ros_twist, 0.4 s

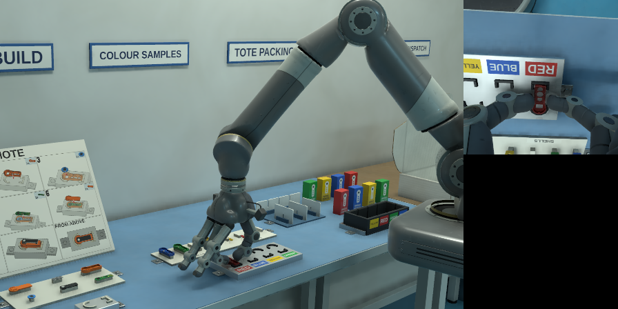R 506 247 23, -1 0 -100, 19 98 0, 16, tips 0 -21 158, 30 124 157, 0 19 160, -30 119 162. Camera -378 1419 605, 59 -78 -21, -79 -61 3

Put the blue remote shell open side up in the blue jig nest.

twist: {linear: {x: 0.036, y: 0.012, z: 0.051}, angular: {x: 0.00, y: 0.00, z: 0.00}}
gripper: {position: 0.017}
thumb: {thumb_x: 0.000, thumb_y: 0.000, thumb_z: 0.000}
index: {index_x: 0.000, index_y: 0.000, index_z: 0.000}
middle: {middle_x: 0.000, middle_y: 0.000, middle_z: 0.000}
ring: {ring_x: 0.000, ring_y: 0.007, ring_z: -0.004}
